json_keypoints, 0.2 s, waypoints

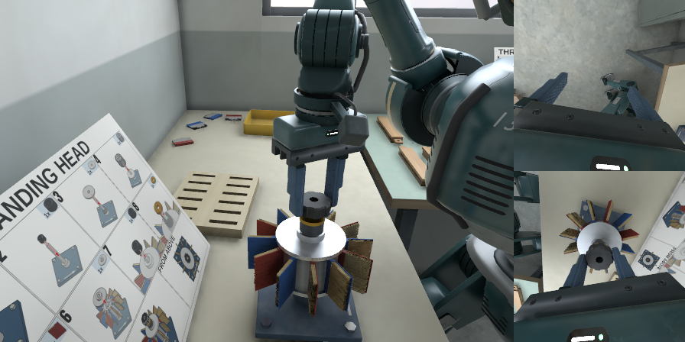R 342 15 187, 0 0 -100, 94 33 0, 46. L -4 561 175, -1 0 -100, 84 -54 -1, 110. Base. Camera 472 428 449, -11 -88 -45, -99 12 0
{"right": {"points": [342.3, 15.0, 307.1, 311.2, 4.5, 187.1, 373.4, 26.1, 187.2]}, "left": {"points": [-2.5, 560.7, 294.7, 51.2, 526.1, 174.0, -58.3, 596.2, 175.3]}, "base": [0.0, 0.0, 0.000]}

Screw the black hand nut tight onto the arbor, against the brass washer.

{"right": {"points": [342.8, 14.2, 307.1, 306.5, 1.7, 187.1, 379.1, 27.4, 187.2]}, "left": {"points": [-2.3, 560.8, 294.8, 51.3, 526.3, 174.2, -58.2, 596.3, 175.4]}, "base": [-0.1, 0.0, 0.000]}
